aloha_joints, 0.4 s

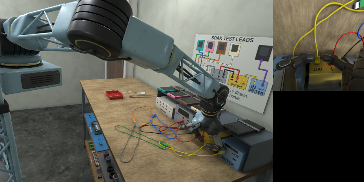R joints 90 81 62 83 -69 49 -88, 572 -625 39, 28 3 -96, 31 94 12, 16, tips 0 -21 158, 30 126 156, 0 19 160, -30 122 159. Torso joints 621. Base. Camera -140 -821 489, 71 63 -32, 68 -73 7
[1.571, 1.413, 1.077, 1.440, -1.210, 0.847, -1.528, 0.10, 0.000, -0.021, 0.158, 0.030, 0.126, 0.156, 0.000, 0.019, 0.160, -0.030, 0.122, 0.159, 0.621, 0.000, 0.000, 0.000]

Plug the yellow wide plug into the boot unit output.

[1.606, 1.436, 1.090, 1.458, -1.203, 0.796, -1.535, 0.11, 0.000, -0.021, 0.158, 0.030, 0.124, 0.156, 0.000, 0.019, 0.160, -0.030, 0.125, 0.156, 0.621, 0.000, 0.000, 0.000]
